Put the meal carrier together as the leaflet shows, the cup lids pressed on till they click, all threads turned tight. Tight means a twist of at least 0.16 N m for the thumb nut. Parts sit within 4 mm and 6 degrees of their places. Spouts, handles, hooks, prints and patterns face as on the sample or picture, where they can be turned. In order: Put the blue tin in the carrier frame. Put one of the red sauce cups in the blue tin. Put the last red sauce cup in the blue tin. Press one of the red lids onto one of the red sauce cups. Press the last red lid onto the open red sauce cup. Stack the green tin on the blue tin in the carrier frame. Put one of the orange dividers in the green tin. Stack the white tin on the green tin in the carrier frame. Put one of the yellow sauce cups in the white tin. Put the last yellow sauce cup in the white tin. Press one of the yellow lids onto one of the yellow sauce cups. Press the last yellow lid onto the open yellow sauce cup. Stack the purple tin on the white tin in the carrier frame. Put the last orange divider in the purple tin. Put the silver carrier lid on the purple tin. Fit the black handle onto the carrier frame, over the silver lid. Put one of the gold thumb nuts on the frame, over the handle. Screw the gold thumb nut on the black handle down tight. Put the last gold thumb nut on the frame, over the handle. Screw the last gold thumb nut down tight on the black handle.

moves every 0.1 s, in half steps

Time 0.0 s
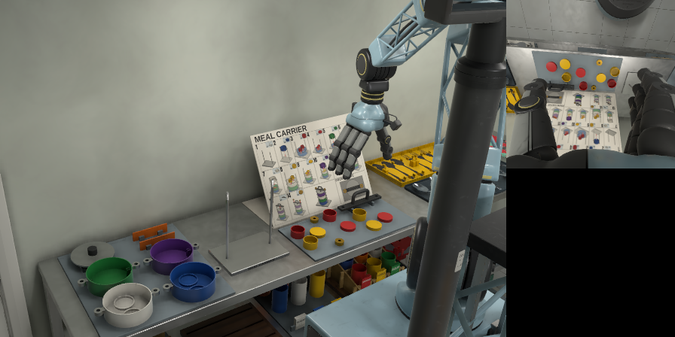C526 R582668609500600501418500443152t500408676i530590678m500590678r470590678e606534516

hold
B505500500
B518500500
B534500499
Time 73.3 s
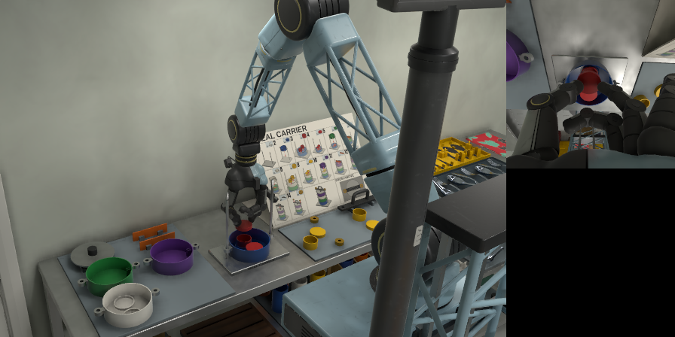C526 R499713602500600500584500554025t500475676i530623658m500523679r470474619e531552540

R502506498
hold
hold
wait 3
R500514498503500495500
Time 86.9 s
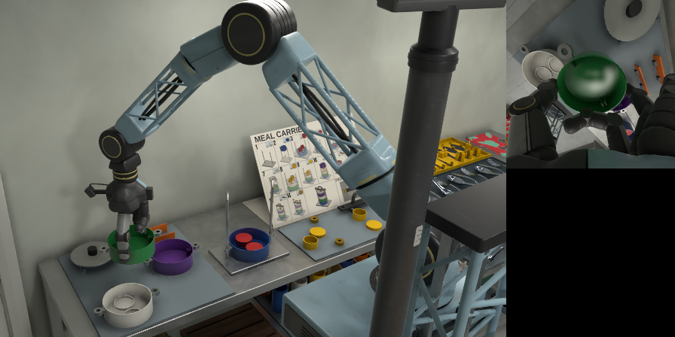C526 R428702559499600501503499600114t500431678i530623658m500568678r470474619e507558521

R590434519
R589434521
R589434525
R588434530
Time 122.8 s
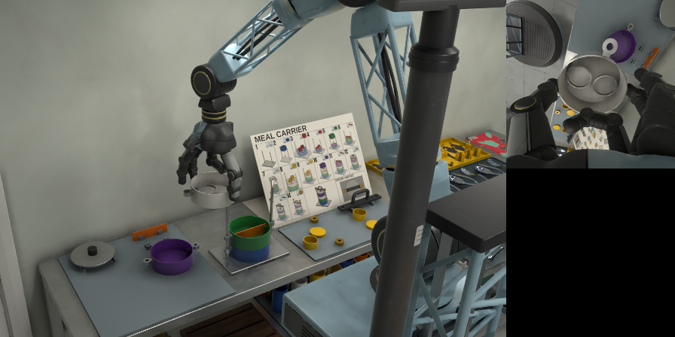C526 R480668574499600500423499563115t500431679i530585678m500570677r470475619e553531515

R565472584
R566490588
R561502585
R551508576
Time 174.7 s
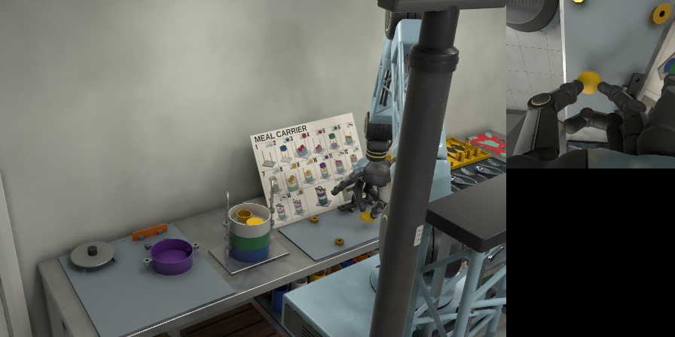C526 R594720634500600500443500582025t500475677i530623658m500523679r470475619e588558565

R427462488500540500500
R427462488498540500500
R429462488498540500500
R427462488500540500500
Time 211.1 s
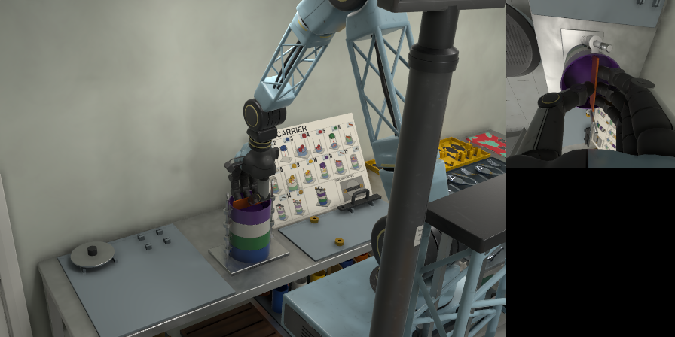C526 R503691593490598517446480582000t500495672i530517678m500518678r470518678e552534522

R500524500
R500518500
R500512500
R502510500
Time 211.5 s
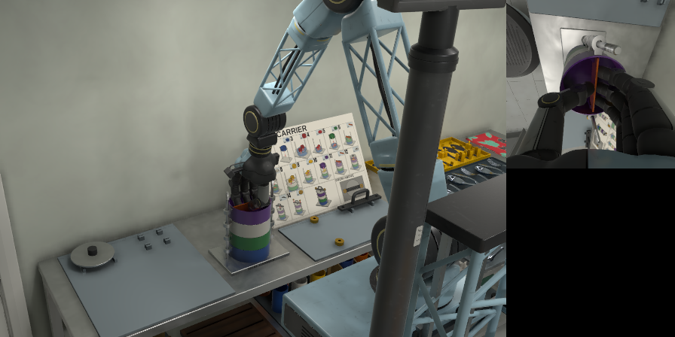C526 R503695593490598517446480582000t500495672i530517678m500518678r470518678e550536524

R500506500
hold
hold
hold
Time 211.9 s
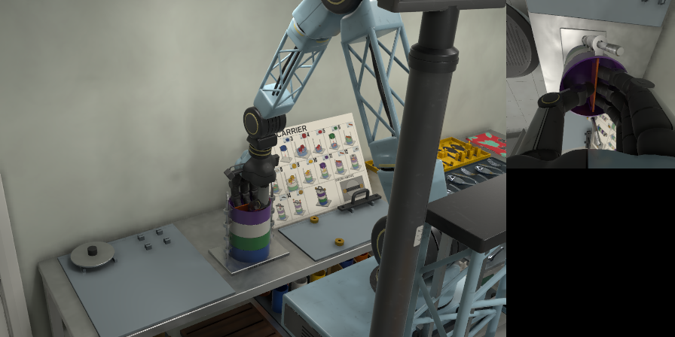C526 R503696593490598517446480582000t500495672i530517678m500518678r470518678e550536525

hold
Rt500490505i500511500m500510500r500511500
Rt500485506i500509498m500509498r500509498
Rt500485506i500510499m500510499r500509499
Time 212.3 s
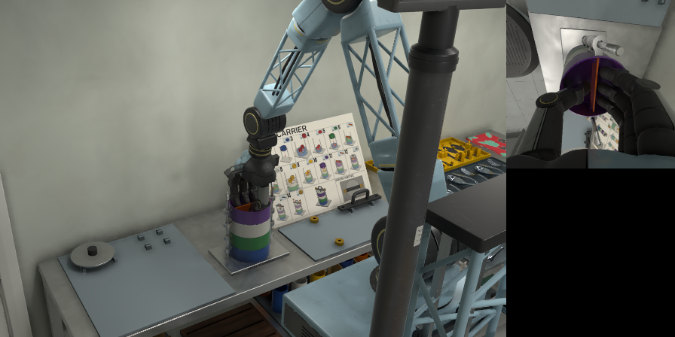C526 R503696593490598517446480582016t500486676i530525677m500525676r470525677e550536525

Rt500497501i500504500m500504500r500504500
Rt500505498i500501501m500501501r500501501
Rt500510495i500499501m500499501r500499501
Rt500511495i500498501
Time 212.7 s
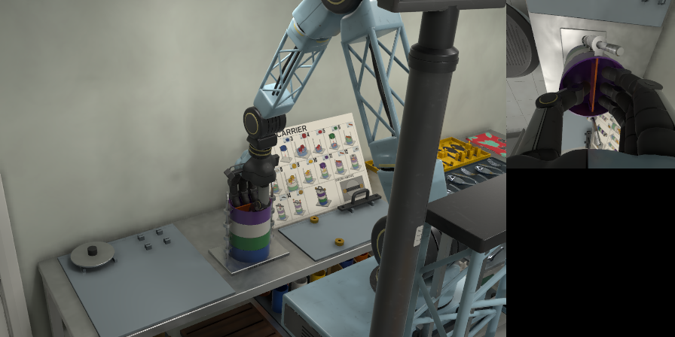C526 R503696593490598517446480582014t500490674i530527678m500527677r470527678e550536525

Rt500503499m500499501
Rt500498501
hold
hold
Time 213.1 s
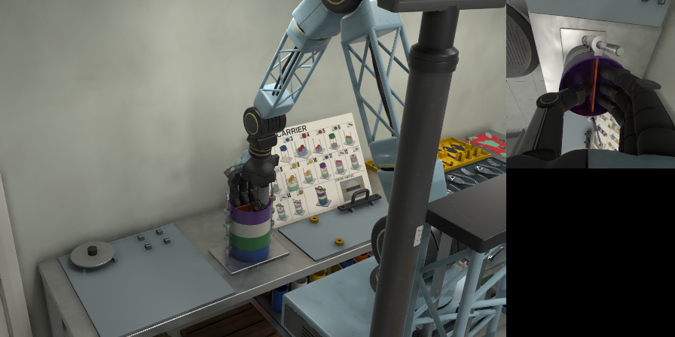C526 R503696593490598517446480582013t500490674i530526678m500527678r470527678e550536525

hold
R500482500
R498464500
R486454502
R470456505
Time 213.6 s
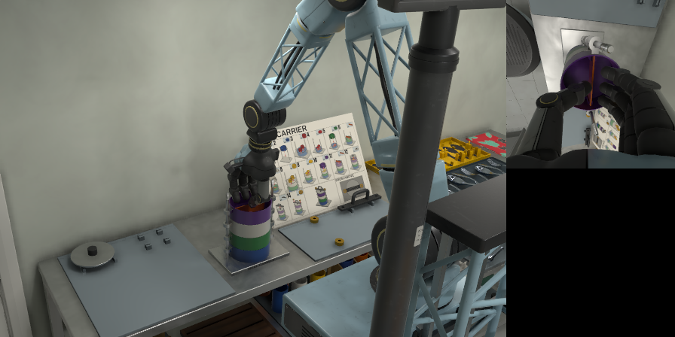C526 R502691593490598517446480582013t500490674i530526678m500527678r470527678e552534521

R449456511
R437454513
R435462511500498500500
R435476509500492500500
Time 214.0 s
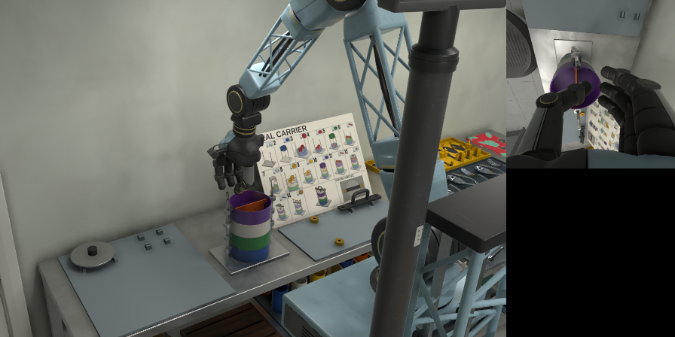C526 R491682595490598517446480581013t500490674i530526678m500527678r470527678e550534519

R423496503497482496500
R410512497497472494500
R397526493499464492500
R391528490499462492500i500501500
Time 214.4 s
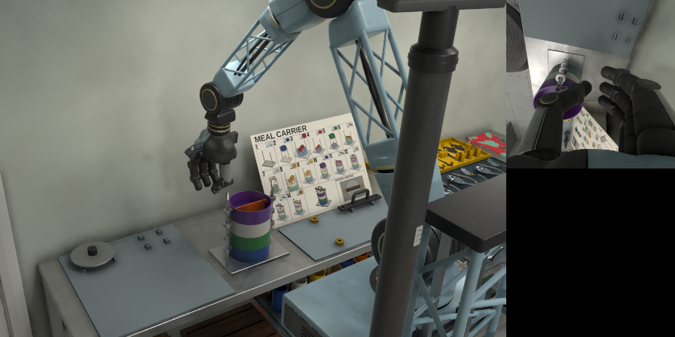C526 R474683595491599514432484571013t500490674i530526678m500527678r470527678e541539524

R389526490499460492500
R387526491499460492500
R387528493501460492500
R387528491501462492500
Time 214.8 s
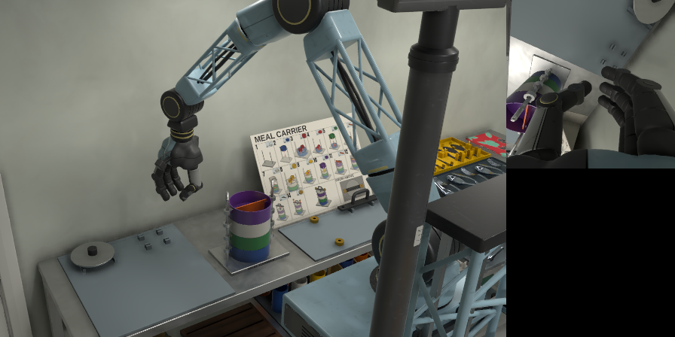C526 R452689593494599511414489550013t500490674i530527678m500527678r470527678e528548531

R387528491501462494500
R389528490503460493500
R389528492503460493500
R387526491503460493500
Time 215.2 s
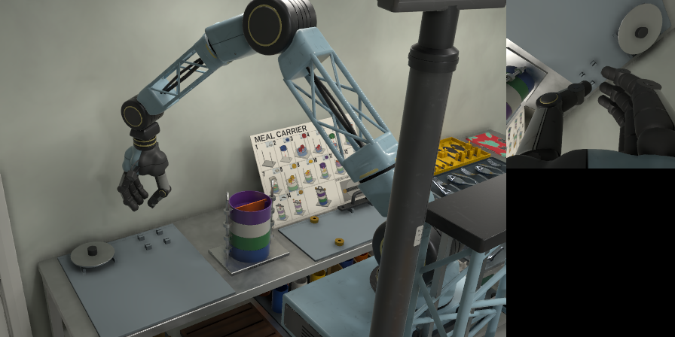C526 R429694591497599511403495524013t500490674i530527678m500527678r470527678e514561535

R389526492505462493500
R395526489505464493500
R409526487505470495500
R425526486504478497500
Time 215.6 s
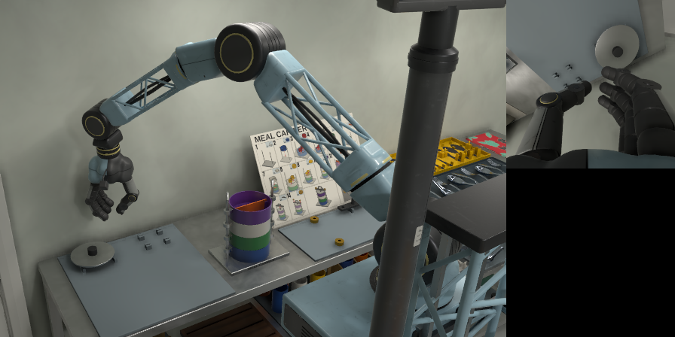C526 R408699589500599513400500500013t500490674i530527678m500527678r470527678e500575537

R439532478
R444540469
R447546464
R454542469
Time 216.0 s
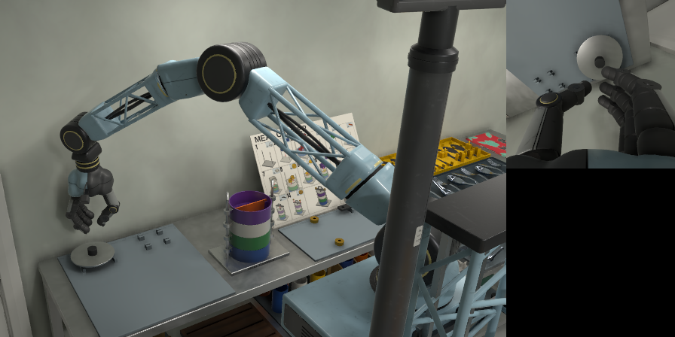C526 R396707583500599513400501495013t500490674i530527678m500527678r470527678e491585535

R472536480
R486530490
R498520498
hold
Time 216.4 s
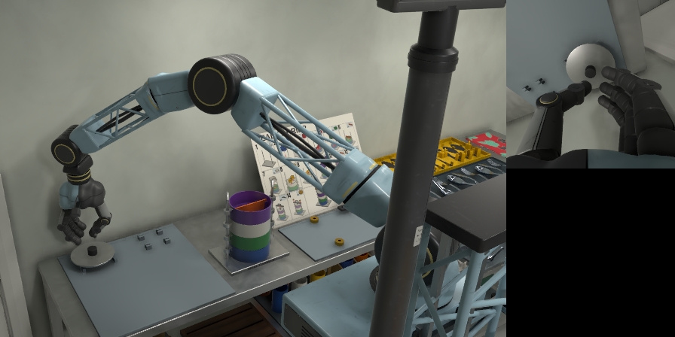C526 R392713581500599514400500495013t500490674i530527678m500527678r470527678e487591534

hold
hold
hold
Rt500486501i500512500m500504500r500504500
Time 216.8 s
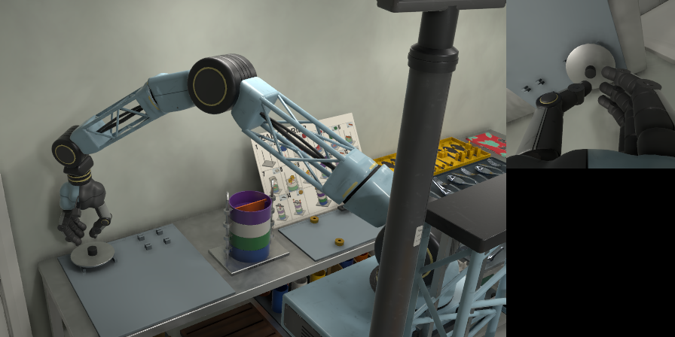C526 R392713581499599514400500495014t500490675i530527678m500527678r470527678e488590534

Rt500481501i500519503
Rt500481501i500519502
Rt500487501i500520501
Ri500520500
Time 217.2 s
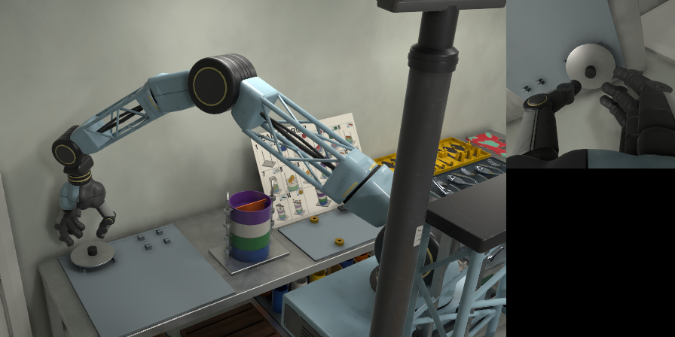C526 R392713581499599514400500495037t500470676i530552681m500530678r470530678e488590534

Ri500520499
Rt500498500i500519498
Ri500515498
Ri500512499
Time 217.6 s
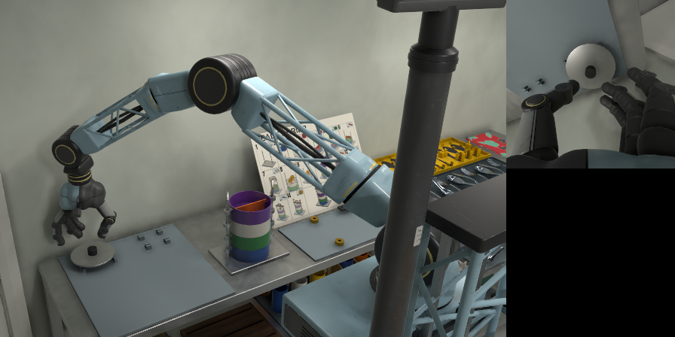C526 R392713581499599514400500495040t500467676i530574679m500530678r470530678e488590534

Ri500509499
Ri500508499
Ri500506499
hold
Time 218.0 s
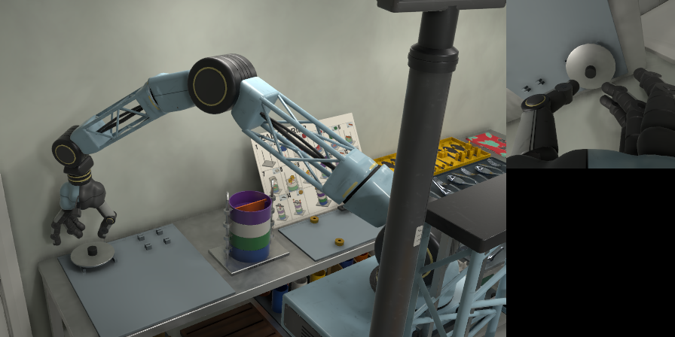C526 R392713581499599514400500495040t500467676i530584678m500530678r470530678e488590534

R500506500
R500518498
R500536498500498502500
R500550498
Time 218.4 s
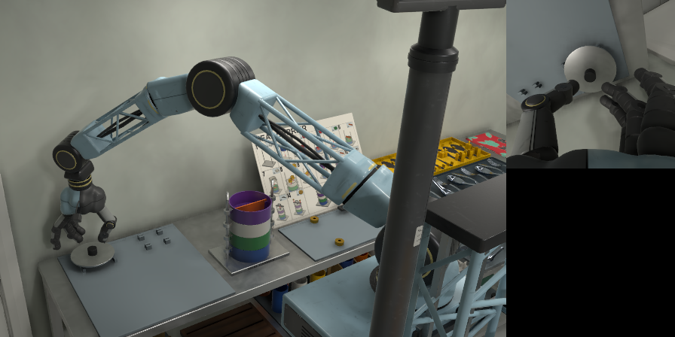C526 R392718580499599514400499495040t500467676i530584678m500530678r470530678e487592535

R500550498
R500540498
R500526498
hold
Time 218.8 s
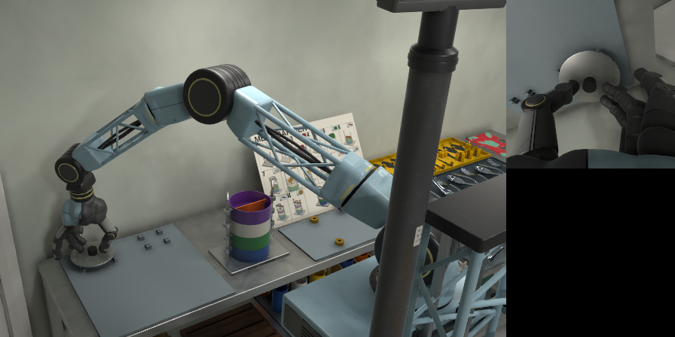C526 R392726580499599514400499494040t500467676i530584678m500530678r470530678e485596535

hold
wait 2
Rt500511500m500492501
hold
Rt500511500m500491500
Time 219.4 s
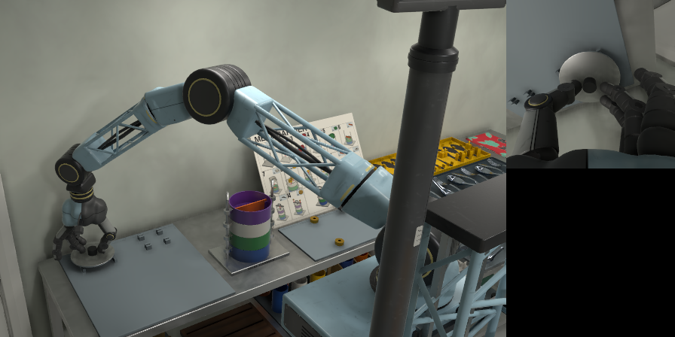C526 R392726580498599514400499494028t500474676i530584678m500525679r470530678e485596535

Rt500511499m500490499
Rt500510498m500489498
Rm500488497
Rt500507497m500486495
Rt500506496
Rt500504495m500486495
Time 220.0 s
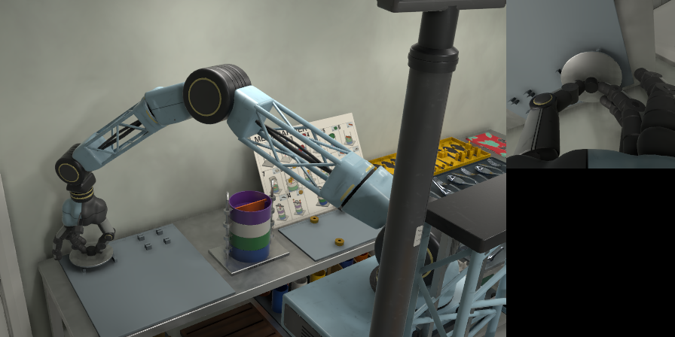C526 R392726580498599514400499494020t500478676i530584678m500522679r470530678e485596535

Rt500504495m500486495
Rm500486495
hold
hold
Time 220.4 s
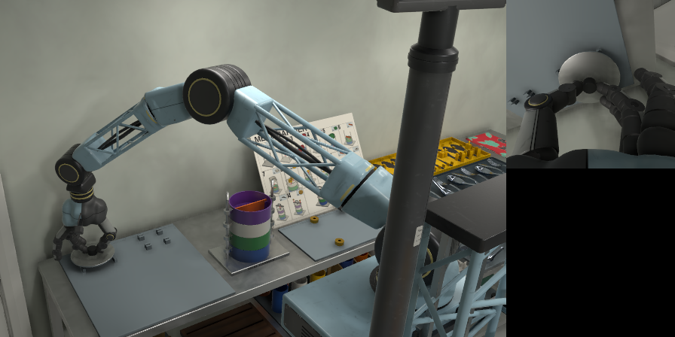C526 R392726580498599514400499494021t500475674i530584678m500519678r470530678e485596535

R500480502
R507460503
R525440506
R548434508
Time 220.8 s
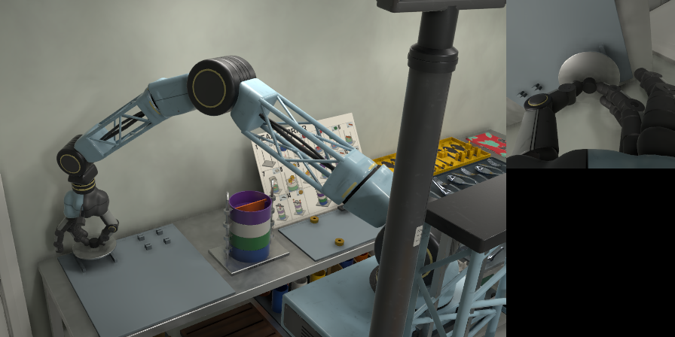C526 R395718581498599514400499494021t500475674i530584678m500519678r470531678e487592535

R572428516
R586430518498502500500
R597434520498506500500
R599438522498514498500
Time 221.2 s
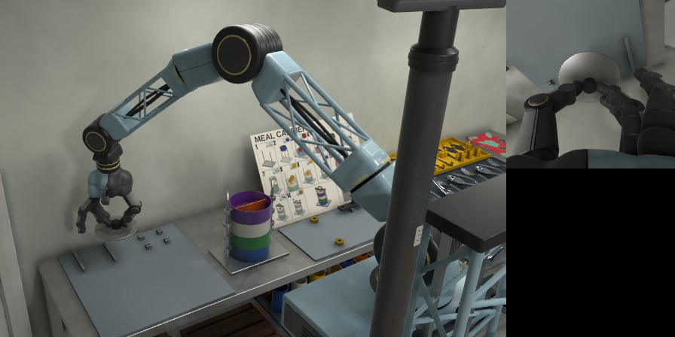C526 R412704585498599514400498497021t500475674i530584678m500519678r470531678e500574536

R601442523500524498500
R601446523500534498500
R604448525498540498500
R604448527497542496500
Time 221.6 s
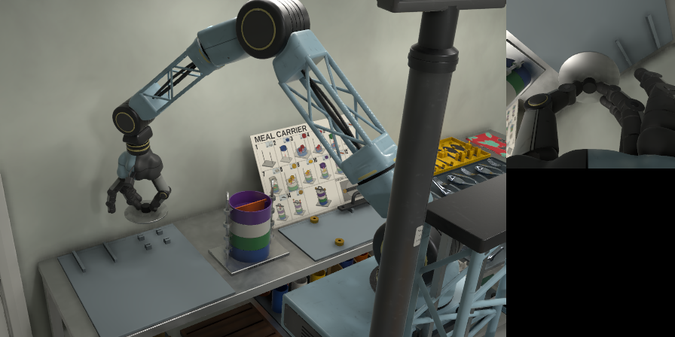C526 R432694589501599513402498520021t500475674i530584678m500519678r470531678e512560533

R604450527497542496500
R602450525500542498500
R602450525500542498500
R604450527500542498500
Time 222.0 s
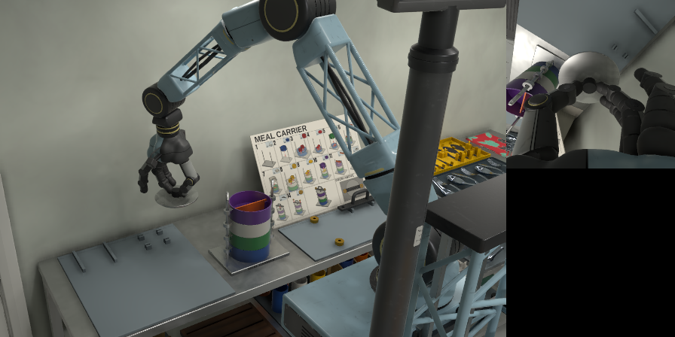C526 R453684594505599512412499547021t500475674i530584678m500519678r470531678e524550529

R604452527498540498500
R604450525498540498500
R604450525500540498500
R600452526500540498500
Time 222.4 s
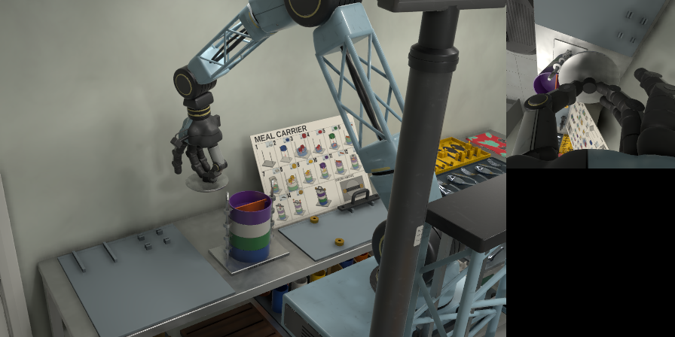C526 R474674599508599509428499570021t500475674i530584678m500519678r470531678e535542525

R591460521500536498500
R578470515498532498500
R569488500498522498500
R561504492500514498500
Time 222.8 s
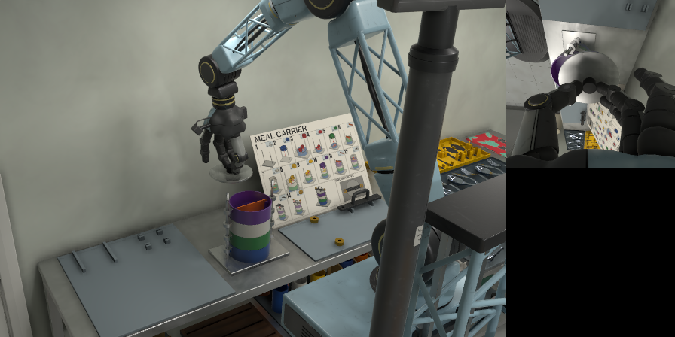C526 R490669601509599507443500582021t500475674i530584678m500519678r470531678e542537522

R561524477
R558534470
R548536470500500500500
R535526478
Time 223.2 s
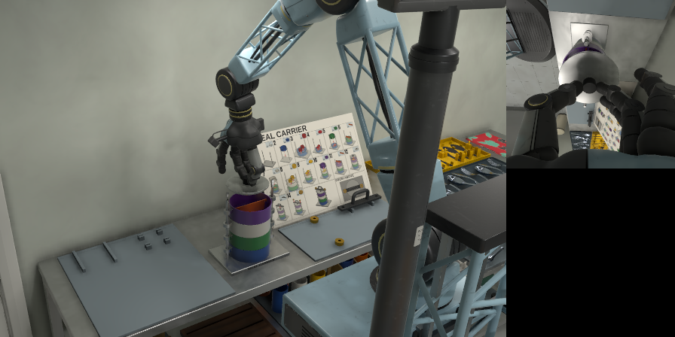C526 R500676596510599507445500583020t500475674i530584678m500519678r470531678e546535519

R518514489
hold
hold
hold
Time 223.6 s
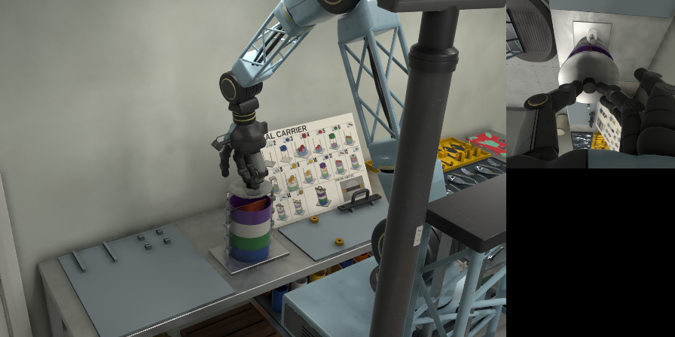C526 R502677595510599507445500583020t500475674i530584678m500519678r470531678e547535519

hold
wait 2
R500508498500500502500
R502520498503500504500
R502532498505500505500
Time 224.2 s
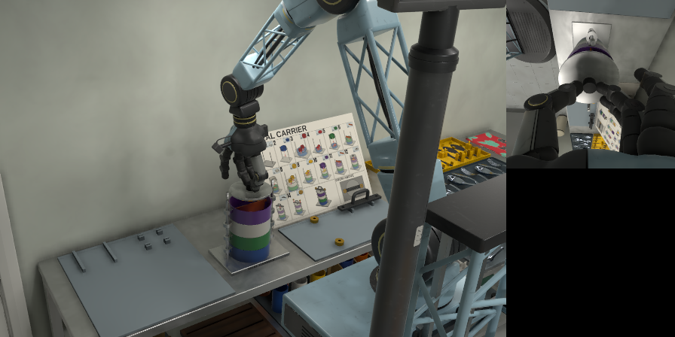C526 R502680595508599508445498583020t500475674i530584678m500519678r470531678e547535519

R502536500505500505500
R502532498503500506500
R500524500
R502516500
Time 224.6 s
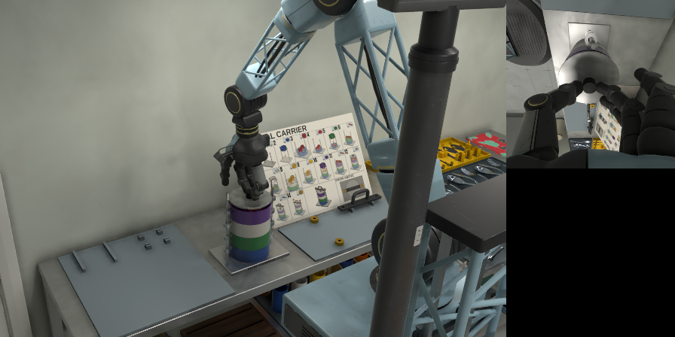C526 R502686595506599510445495583020t500475674i530584678m500519678r470531678e546536521

R500510500
R500508500
R500506498
R500506498
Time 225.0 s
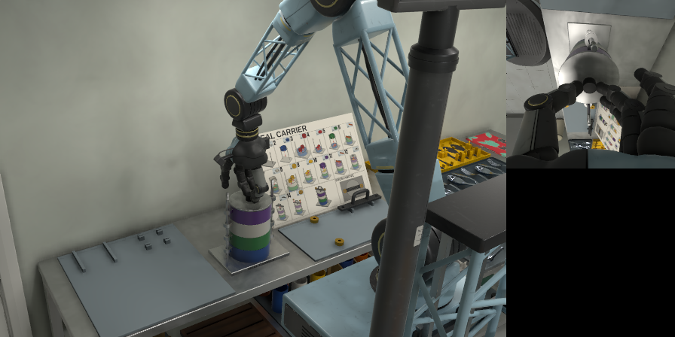C526 R502688595506599510445495583020t500475674i530584678m500519678r470531678e545537522

R500504500
hold
hold
Rt500492504m500508499r500498500
Rt500489505m500506499
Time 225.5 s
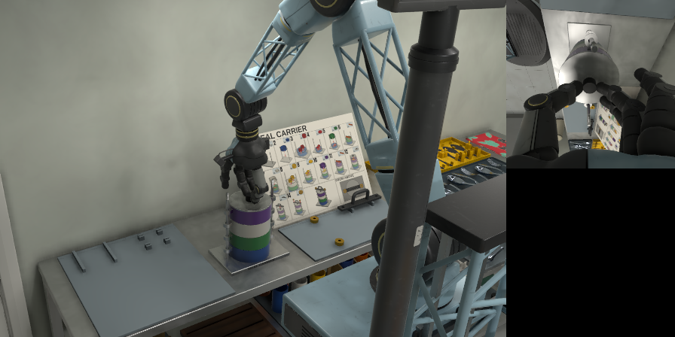C526 R502688595506599510445495583024t500474675i530584678m500521677r470530678e545537522

Rt500489505m500506498
Rt500488504m500510500
Rm500507501
Rt500492502
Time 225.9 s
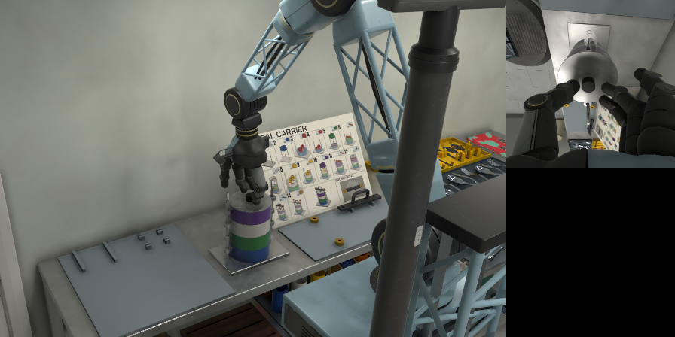C526 R502687595506599509445495583040t500467678i530584678m500531677r470529678e545537522

R502510498t500496499m500501501
Rt500502497m500500501
Rt500506496
Rt500509496
